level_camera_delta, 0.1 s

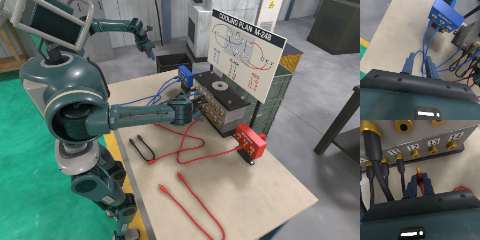R 121 747 848, 52 82 25, 45 -1 -89, 16. L -169 518 1145, 27 92 29, 71 1 -70, 28. Base. Camera 808, 0 67 75, 100 -1 0

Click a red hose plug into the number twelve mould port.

R504500502500500500484 L500500500 B500500500
